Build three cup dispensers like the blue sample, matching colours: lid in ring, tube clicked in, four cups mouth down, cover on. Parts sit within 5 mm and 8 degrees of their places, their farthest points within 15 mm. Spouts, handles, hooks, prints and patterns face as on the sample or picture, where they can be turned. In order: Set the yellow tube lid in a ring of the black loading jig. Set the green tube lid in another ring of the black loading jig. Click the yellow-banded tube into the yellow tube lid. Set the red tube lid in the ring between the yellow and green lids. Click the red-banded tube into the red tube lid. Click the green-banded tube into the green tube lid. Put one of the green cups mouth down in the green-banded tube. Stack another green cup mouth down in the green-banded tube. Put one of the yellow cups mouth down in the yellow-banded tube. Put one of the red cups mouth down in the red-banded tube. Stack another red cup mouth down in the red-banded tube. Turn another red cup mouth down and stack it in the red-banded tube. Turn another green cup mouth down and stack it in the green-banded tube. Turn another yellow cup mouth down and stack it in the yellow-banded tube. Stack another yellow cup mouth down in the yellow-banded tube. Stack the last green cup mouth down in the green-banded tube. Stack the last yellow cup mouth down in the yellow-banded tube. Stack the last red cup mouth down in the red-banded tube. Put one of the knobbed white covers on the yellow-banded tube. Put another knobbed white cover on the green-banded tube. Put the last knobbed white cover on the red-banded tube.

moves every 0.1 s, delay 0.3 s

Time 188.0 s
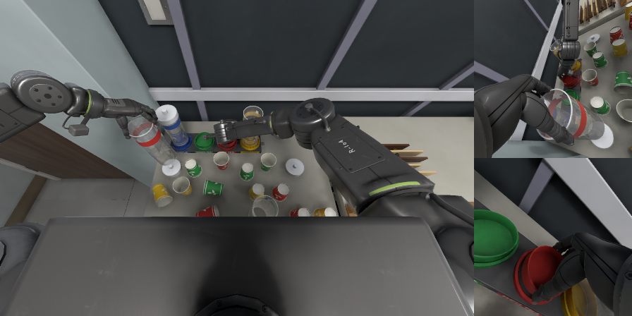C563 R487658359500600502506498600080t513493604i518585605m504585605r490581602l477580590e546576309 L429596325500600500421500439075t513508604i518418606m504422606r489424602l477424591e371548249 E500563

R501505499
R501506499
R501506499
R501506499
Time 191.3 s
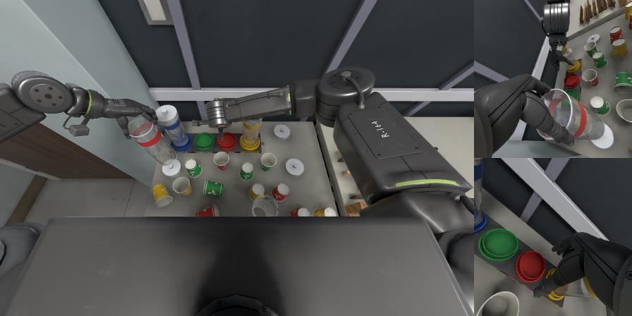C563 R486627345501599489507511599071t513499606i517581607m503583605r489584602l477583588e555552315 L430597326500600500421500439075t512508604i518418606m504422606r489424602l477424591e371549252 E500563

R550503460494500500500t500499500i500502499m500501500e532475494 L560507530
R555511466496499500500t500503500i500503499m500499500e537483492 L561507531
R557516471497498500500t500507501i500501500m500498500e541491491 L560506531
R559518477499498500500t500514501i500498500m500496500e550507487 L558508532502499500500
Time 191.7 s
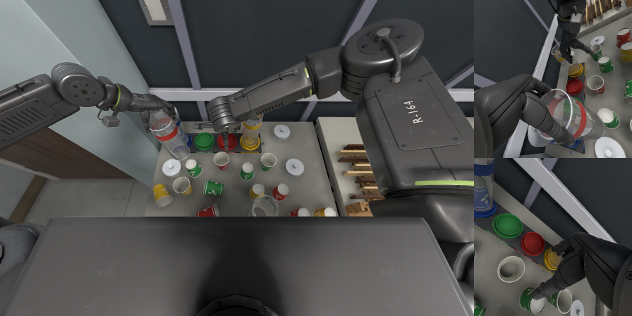C563 R498621327501598478511522597068t513500606i517580607m503581605r489584602l477583589e563538314 L448599336499600499421499439075t512508604i518418606m504422606r489424602l477424591e377555270 E500563

R561517485501497501500e557511482 L558509532
R562514494503496501500t500490498i500503498m500503500e561511476 L558512531
R562509505505495501500t500486498e567514467 L558513531
R560505515507494501500e569520458 L551517526
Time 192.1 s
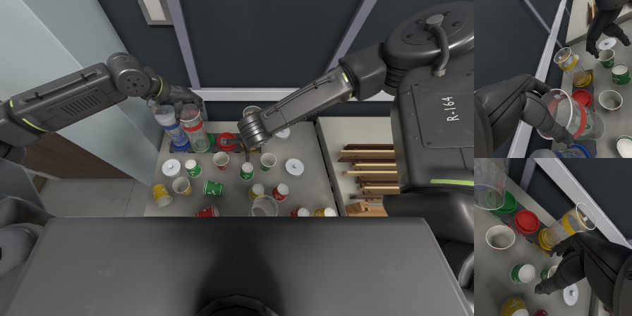C563 R518626318501597477508523597056t513510607i517578607m503579605r489584602l477583589e579537310 L468601347499600500421499438075t512508604i518418606m504422606r489424602l477424591e390559289 E500563

R557501525509494501500e564526452 L538522519501499501500
R552496534511493501500e556524451 L523520510t500472503i499511501m500511500r500505500
R546493540512494501500l500501500e541518457 L510512504e511508505
R538495539511494500500 L502505501
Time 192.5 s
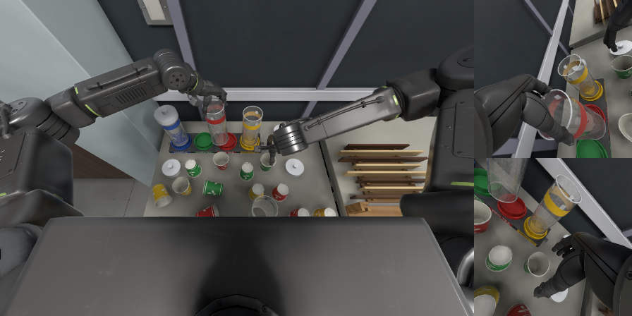C563 R536629322501599483502517599073t513497605i517582605m503583605r489584602l477583589e603543296 L484607356499600500422499438074t512508604i517420607m504422606r489424602l477424591e405564301 E500563

R529502533509495500500 Lr500502500
R519506522506496500500
R509505511
hold
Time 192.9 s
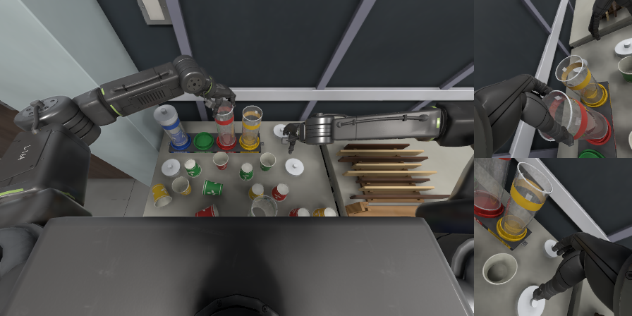C563 R551627335500600496494504600074t513496605i517583605m503583605r489584602l477583588e614547284 L489611358498600501422499437074t512508604i517420607m503423606r489425602l477424591e408565303 E500563

L499499498
R499499499
hold
hold
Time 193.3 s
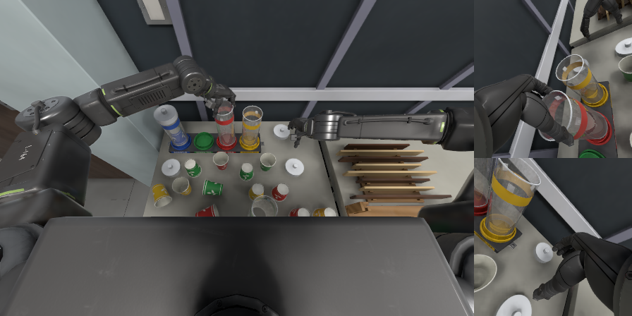C563 R555629340500600499491501600074t513496605i517583605m503583605r489584602l477583588e614548282 L489611358498600501422499437074t512508604i517420607m503423606r489425602l477424591e408565303 E500563

hold
R498499499 L498499499
R497499499
hold
hold
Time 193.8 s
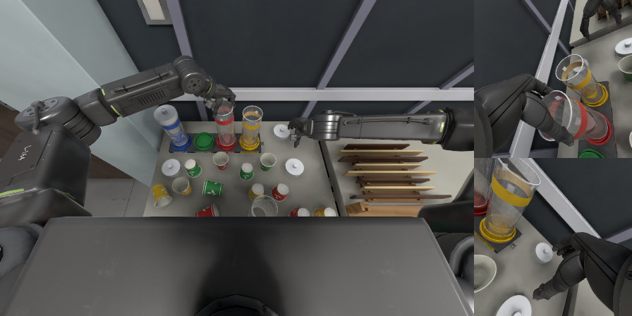C563 R555629340500600499491501600074t513496605i517583605m503583605r489584602l477583588e614548283 L488611358498600501422499437074t512508604i517420607m503423606r489425602l477424591e408565303 E500563

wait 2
L501499499501500500500
L502498498503500502500
L503499498504500503500
L502501498
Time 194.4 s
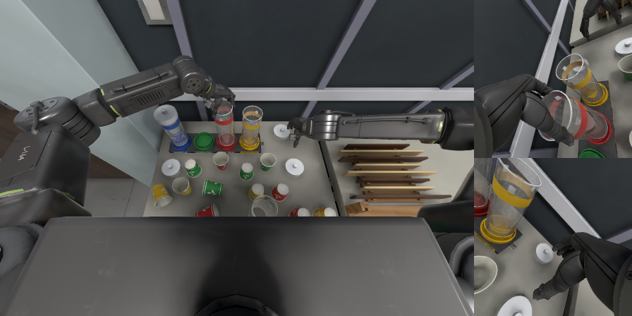C563 R555629340500600499491501600074t513496605i517583605m503583605r489584602l477583588e614548283 L488611358498600501422499437074t512508604i517420607m503423606r489425602l477424591e408565303 E500563

L501504498
L500506498
L499506499
L499506499
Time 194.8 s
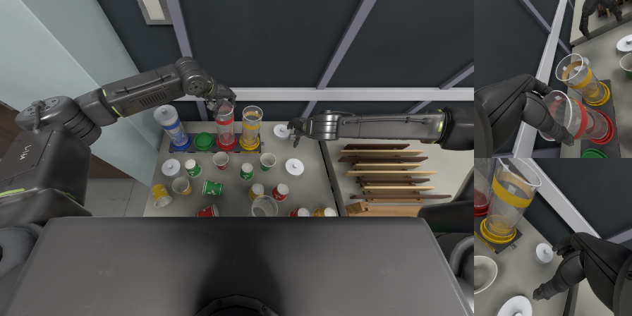C563 R555629340500600499491501600074t513496605i517583605m503583605r489584602l477583588e614548283 L489611358495600505422499437074t512508604i517420607m503423606r489425602l477424591e408566303 E500563

L499506499
L500508498
L500510499
L500507500t500473503i500509501r501503501
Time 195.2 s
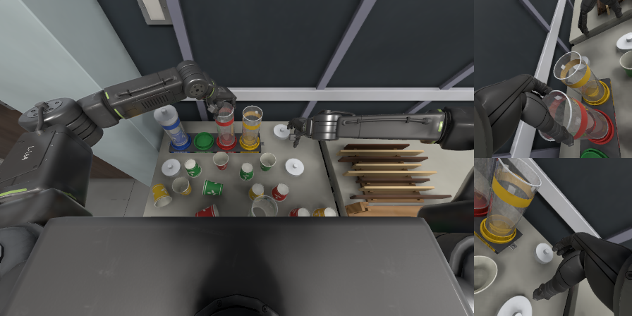C563 R555629340500600499491501600074t513496605i517583605m503583605r489584602l477583588e614548283 L489613359496600505422500437074t512508604i517420607m503423606r489425602l477424591e409566303 E500563

L500505499
L499505498
L499506498
L499506498
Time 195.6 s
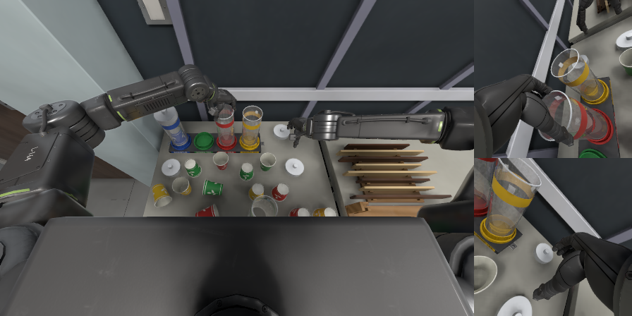C563 R555629340500600499491501600074t513496605i517583605m503583605r489584602l477583588e614548283 L489616358495600505422499437074t512508604i517420607m503423606r489425603l477424591e409568302 E500563

L500506499
L500507499
L500509499
L499511499
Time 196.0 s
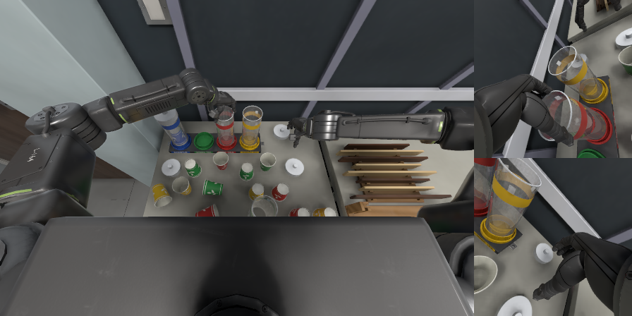C563 R555629340500600499491501600074t513496605i517583605m503583605r489584602l477583588e614548283 L489618358495600505422500437074t512508604i518420607m503423606r489425603l477424591e409569302 E500563

L499513499
L498515500t502466503i500513501m500509499r500502499
L498517500
L498519500i500513501r500503500
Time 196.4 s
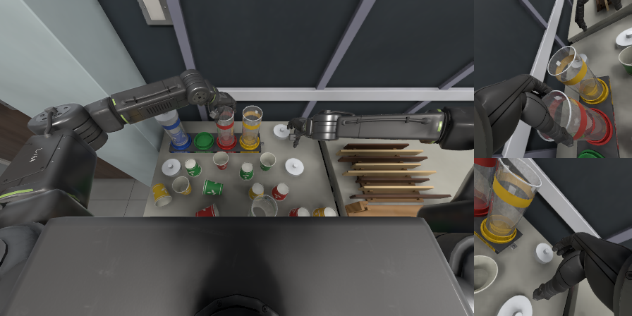C563 R555629341500600500491500600074t513496605i517583605m503583605r489584602l477583588e614549284 L489619359496600506422500437074t511508604i517420607m503423606r489425603l477424591e410570303 E500563

L499520499
L499500500t503465503i500512501m501509499r501501500
hold
Li500512501r501503500
